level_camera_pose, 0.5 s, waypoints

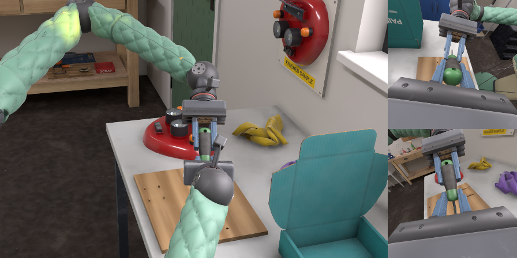R 51 660 1077, -4 27 96, 100 1 4, 25. L 50 639 1120, 3 52 -86, -100 0 -4, 31. Camera 1608, 2 47 88, 100 -4 0
R513665519496527596600501504025 L512660530503552414400500496031

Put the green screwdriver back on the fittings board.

R513665519496526596600501504000 L512660530504552415400500496058
